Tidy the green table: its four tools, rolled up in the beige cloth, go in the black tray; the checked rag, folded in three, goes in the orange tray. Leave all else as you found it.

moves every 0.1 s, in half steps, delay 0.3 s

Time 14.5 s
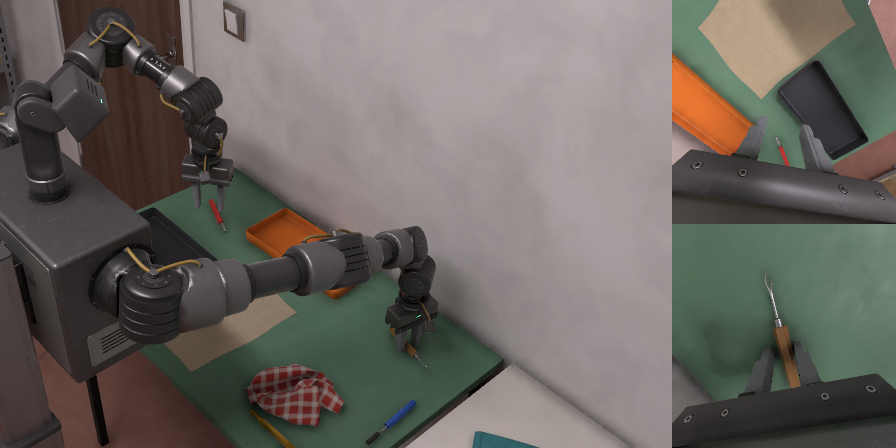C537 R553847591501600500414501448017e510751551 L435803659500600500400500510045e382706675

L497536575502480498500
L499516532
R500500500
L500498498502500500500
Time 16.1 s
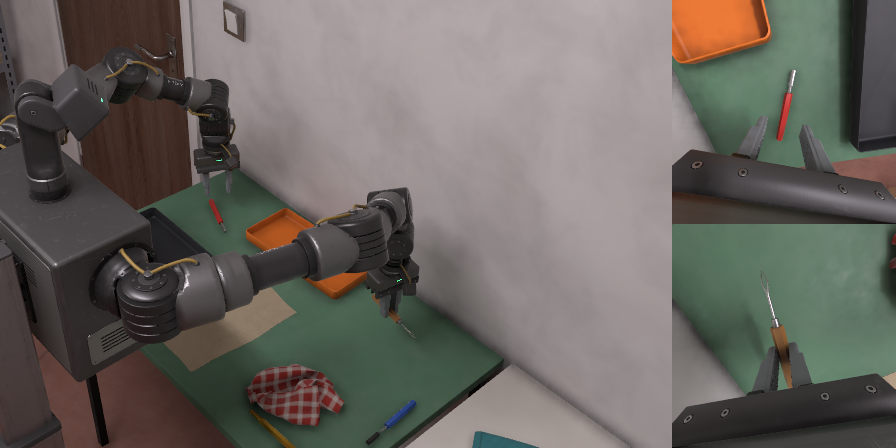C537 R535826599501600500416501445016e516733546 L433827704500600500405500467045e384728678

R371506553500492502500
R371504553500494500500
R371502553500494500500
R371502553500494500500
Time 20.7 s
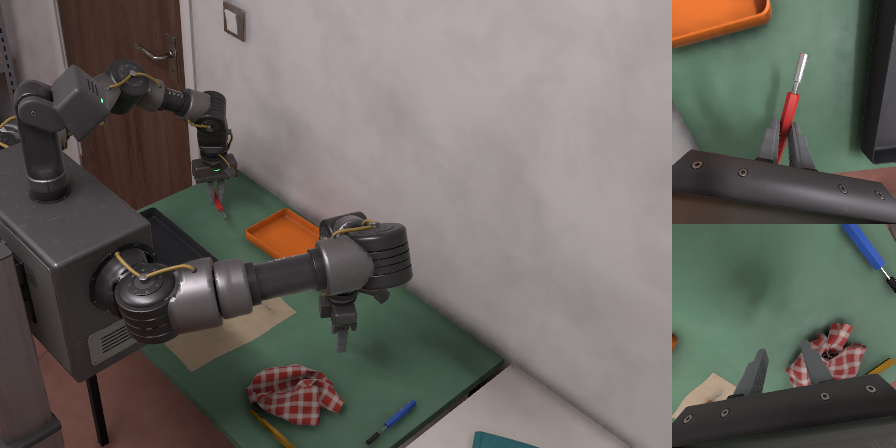C537 R515826570500600500522500402046e525723520 L431833707500600500407500464013e384733678

R591500401500446500500 L541502365500484500500
R583500407500450500500e496512418 L537504366500484500500
R554498440500466498500e496512444 L537504368498484500500
L537506368498484500500
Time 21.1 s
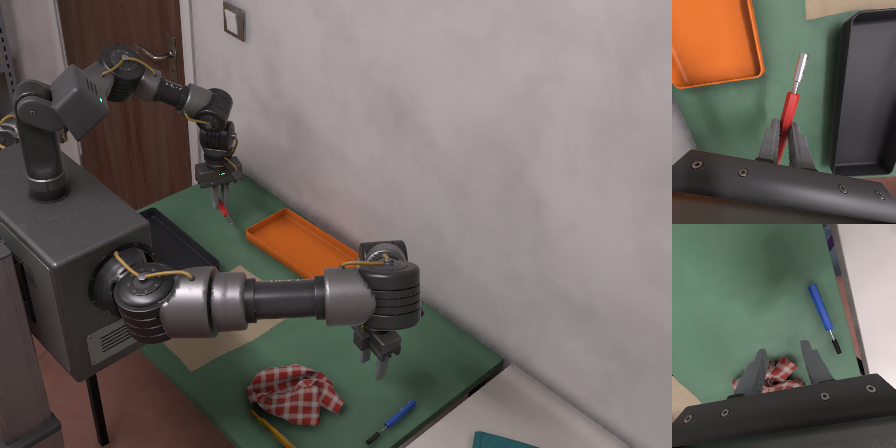C537 R532826550500600500556500417046e528725498 L437827686500600500410500456013e384727678

L539506365498484500500
L539506367500484500500e570512453
R498500500500500500500 L537508368500484500500e573514447
R500500498 L536514374500484498500e567520443
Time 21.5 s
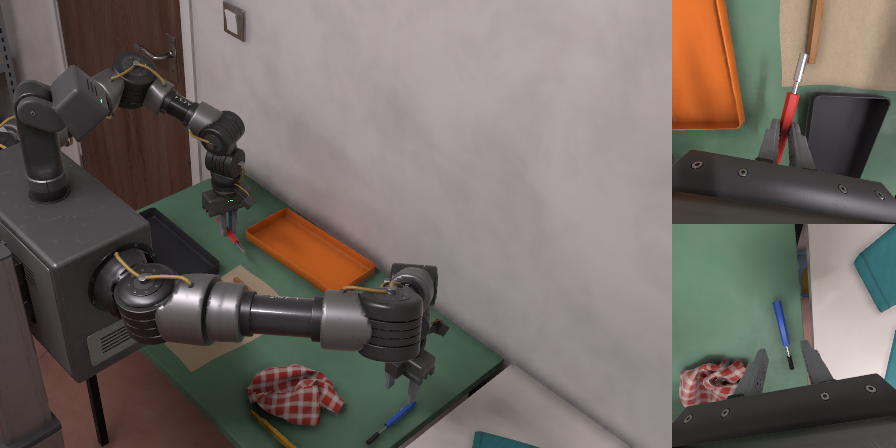C537 R544826537500600500574500433046e527727487 L446828656500600500416500445013e396730671

L526534401498488498500
L516556438498492500500
L508572475
L501576494
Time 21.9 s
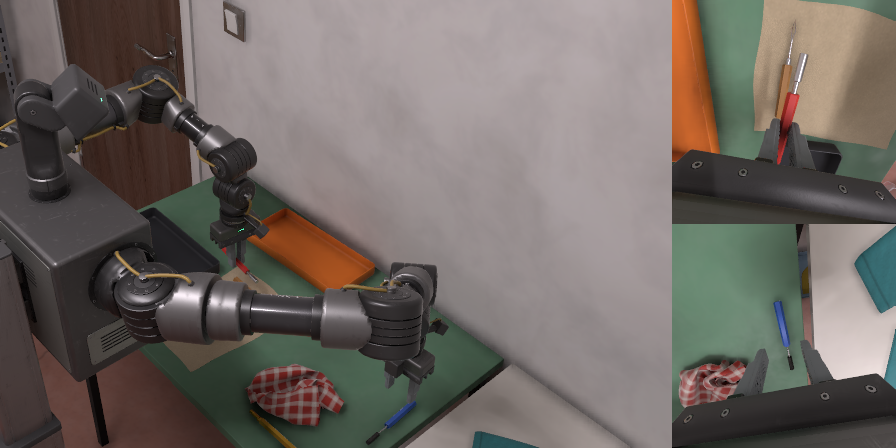C537 R544826537500600500574500433046e527727487 L453830631500600500423500436013e409735661

L500560500
L500534500502500498510
L500516500502500498506
hold
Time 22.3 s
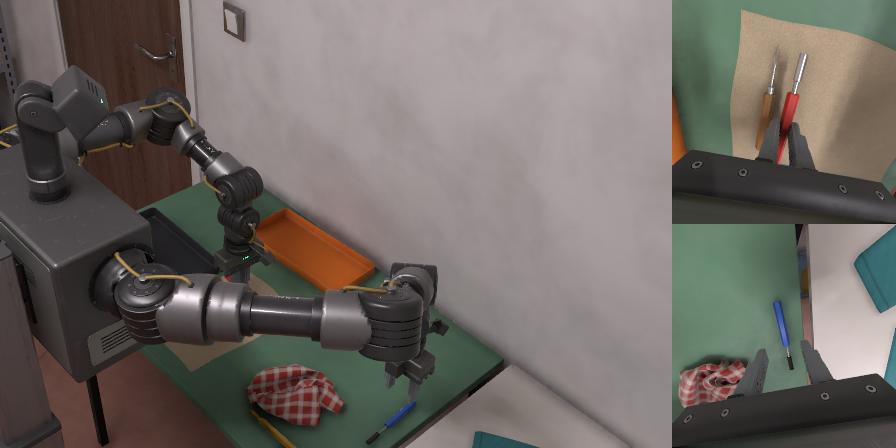C537 R544826538500600500574500433046e527727487 L454842625499600499425499434013e412743657

hold
hold
hold
R498528502500502500488 L496466502
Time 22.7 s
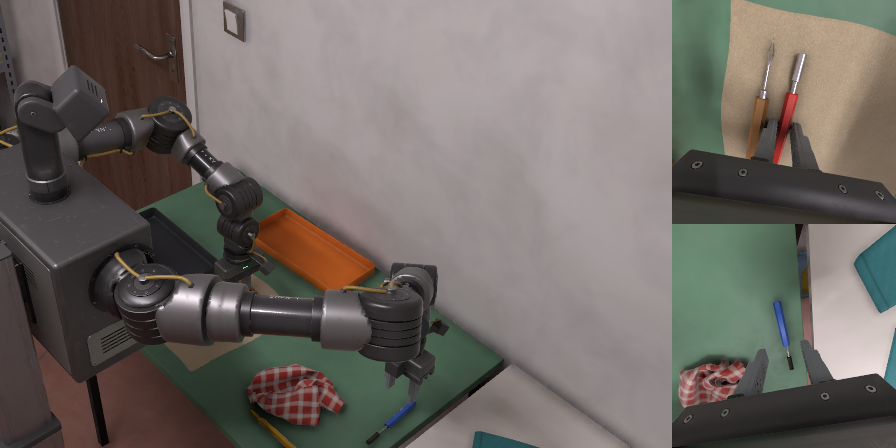C537 R544826538500600500574500433046e527727487 L454847625500600500425500434019e412746656

R496556502 L490434505
R494570503500504500500 L479408514
R496564502 L466406521500496502500
R498556502 L460428526500472502500
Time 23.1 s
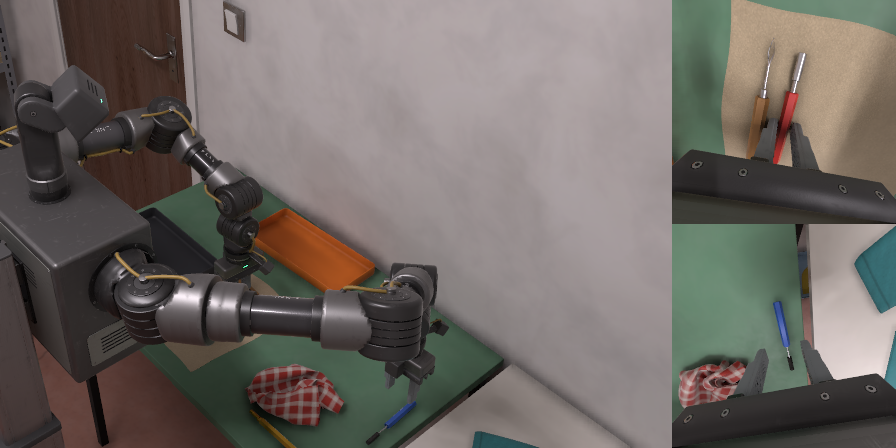C537 R544827538500600500574500433046e527728487 L454845625500600500424500434019e412745657

R498550500 L460456526498446502500
R500540500 L462480524498430500500e463488532
R500530500500500500467 L462486526500424500500e467476527
R500516500 L460490526500422500500e466476525
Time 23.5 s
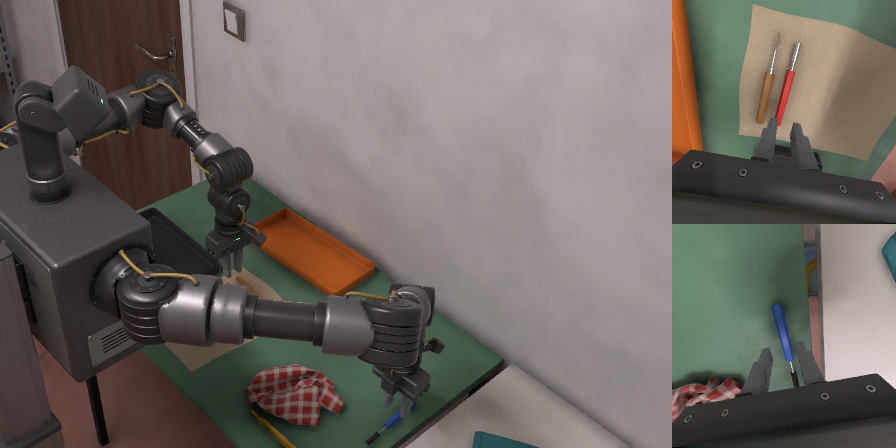C537 R543842538500600500573500432034e528737491 L448827630500600500433501426019e404733665

L458492526500422502500
L456492526500424500500
L458494526500428500500
L474496519498452500500
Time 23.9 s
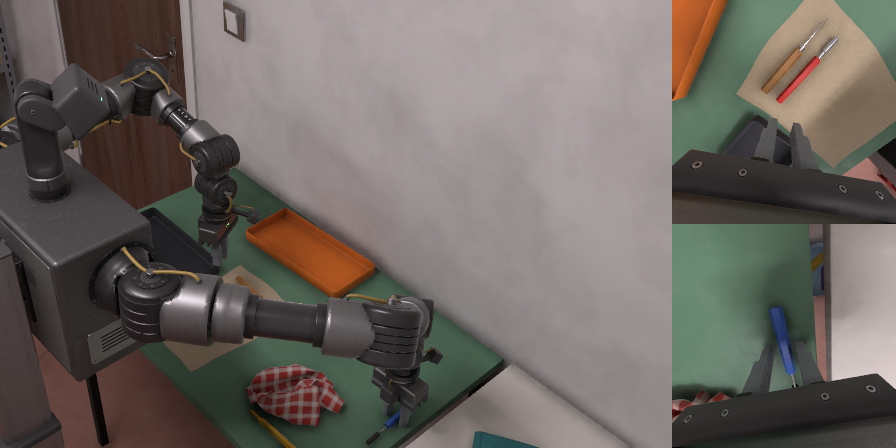C537 R543847538500600500573500432018e527739493 L440824635501600500478500402019e397729671

hold
hold
hold
hold
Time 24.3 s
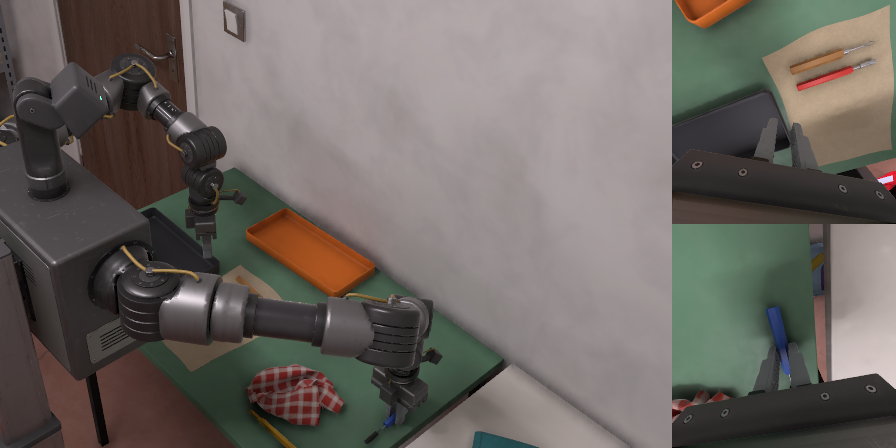C537 R543847538500600500573500432014e527739493 L434823639501600500519499402019e391730675

R500476502 L483498510502470500500
R498450502 L466494521500440500500e471476513
R494420505e500454480 L457492528500424500500e460474520
R485408510500498500500 L455490529500424500500e456488520
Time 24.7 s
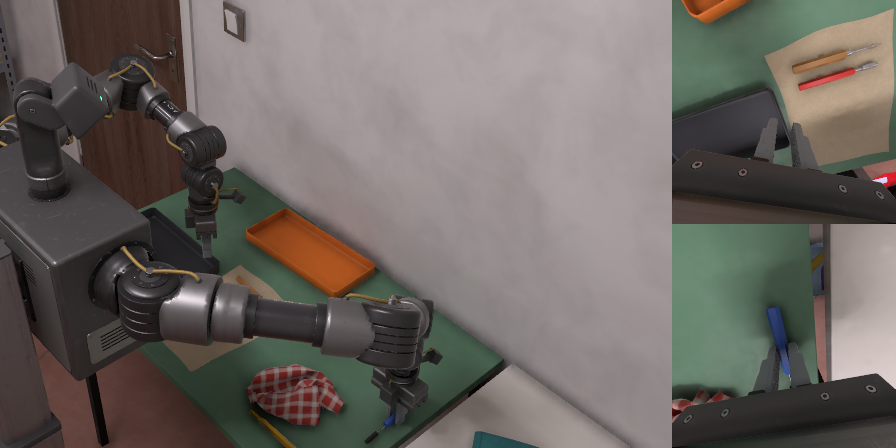C537 R543847538500600500573500432014e527739493 L434823639500600500519499402019e391730675

R461416534500486500500 L456490526500422500500e452498523
R433444559498470500500 L457494528500422500500
R411474579498458500500 L459494528500422500500
R402492586498454500500 L457494530500422500500
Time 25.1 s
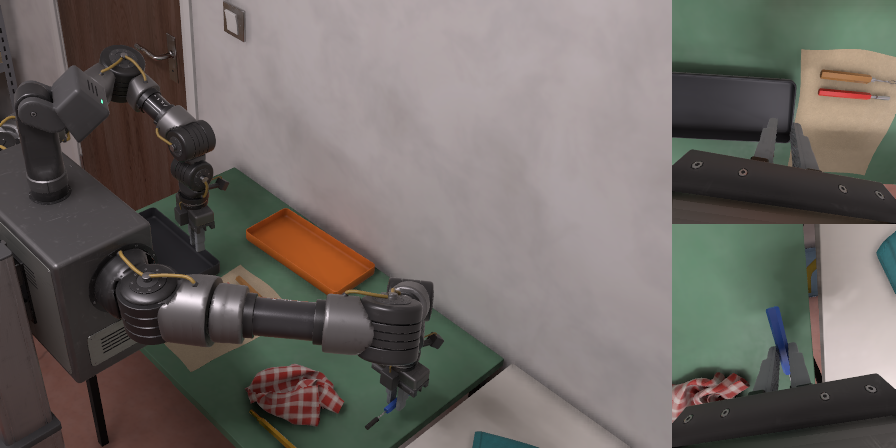C537 R541831540500600501574500432014e527729489 L425822644500600500565500424019e381727679

R396502589500454502500 L457494528500422500500e449494517
R394502589500454502500 L457492528500422500500e457476510
R394502591500454502500 L456492526500424500500e455476511
R394502591500454500500 L457492528500424500500e449486511
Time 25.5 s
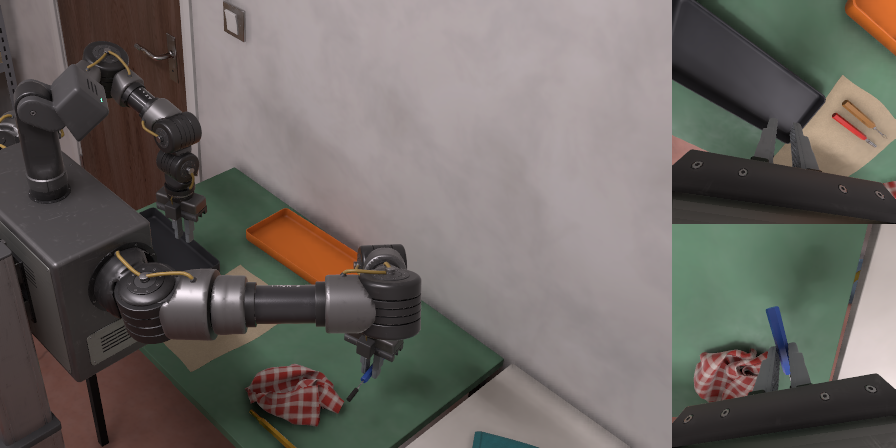C537 R524826555501600500589499455014e528727505 L417820650500600500595500469019e371727683

R394504591502452500500 L457494528498422500500e449496509
R396504589502452500500 L457494528498422500500
R396502589500454502500e451502617 L456492526500422500500
R396502589500454502500e443500616 L460492524500428502500
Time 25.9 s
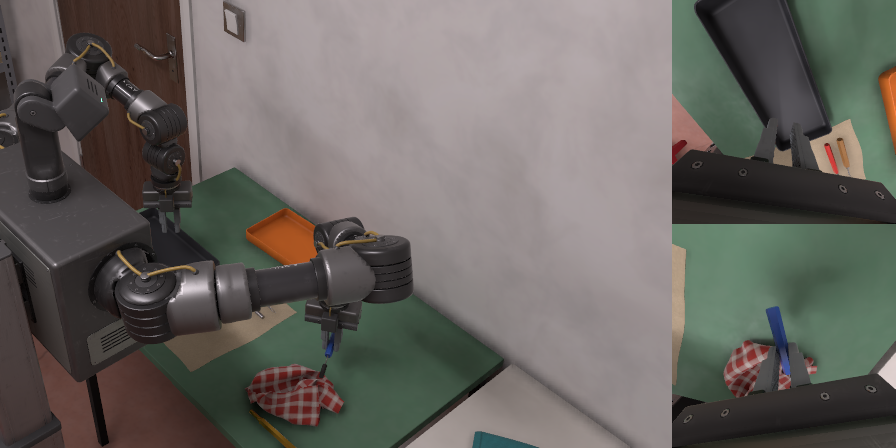C537 R503827573500600500599500486014e523728528 L409819656501600501598499521019e361724686

R396502589500454500500e433498615 L476494517500454502500
R396502589500454500500 L491498507500480500500
R396504589500454500500
R400502588502454500500 L500500500
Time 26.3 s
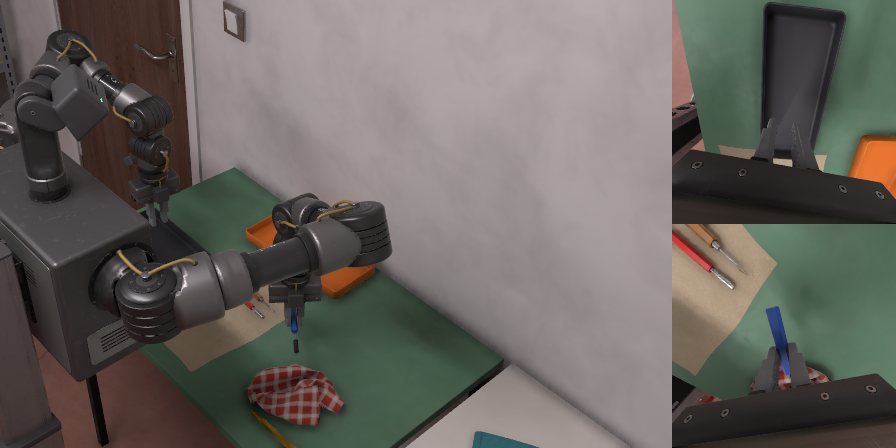C537 R483828591500600500598500518014e512728551 L400818661500600500575500566019e352723687

R398506588502452500500
R402514584502452500500
R424536564500464500500
R454556539500482500500
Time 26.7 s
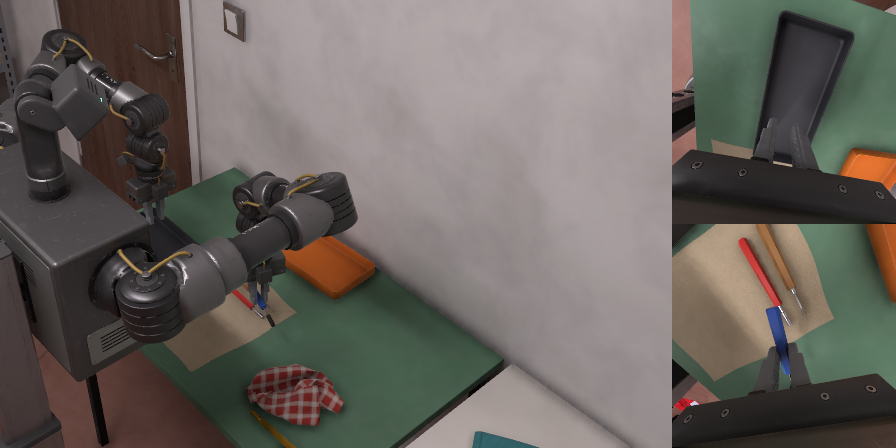C537 R463828609500600500588500548014e495729571 L400818661500600500572500569019e351723687

R482570518502494500500
R496572504
R502558498
R500536498500500500510
